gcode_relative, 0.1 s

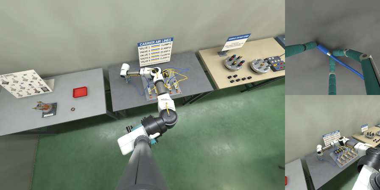R 678 -152 12, 6 3 -100, -88 -47 -7, 28, tips 0 -48 198, 6 3 200, -6 3 200. Base. Head -28 69. Camera 28 -32 1140, 32 -17 -93, -46 -89 0

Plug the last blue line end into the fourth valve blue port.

G91 G1 X0.1 Y-0.7 Z1.2 A1.2 B-2.4 C0.0 S26.3
